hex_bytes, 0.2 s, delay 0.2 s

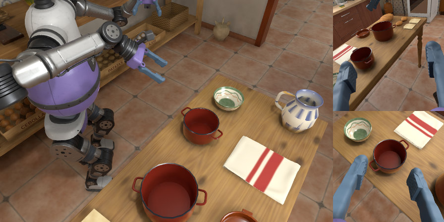R -20 510 661, 75 66 4, -11 19 -98, 59. L -90 491 1073, 2 21 -98, -100 -5 -3, 100. Camera 868, 0 73 68, 100 0 0

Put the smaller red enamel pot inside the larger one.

773872A1D73476D95B90E800800800800800800000
